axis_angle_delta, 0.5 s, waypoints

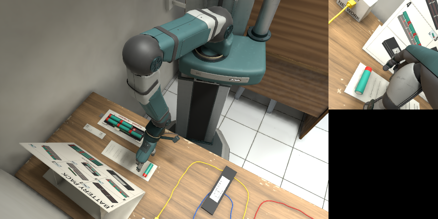R 407 -182 860, 0 -5 -100, 90 -45 2, 50, tips 15 2 124, 15 91 125, 6 43 74. Base. Camera 756 -7 1832, -54 -14 -83, -22 98 -2

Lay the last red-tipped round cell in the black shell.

position: 1.9 1.3 -0.5; rotation: -0.35 0.24 0.91 9.1; gripper: 5.0; thumb: 0.0 0.0 0.0; index: -0.1 0.0 0.0; middle: 0.0 0.0 0.0
base: 0.0 0.0 0.0
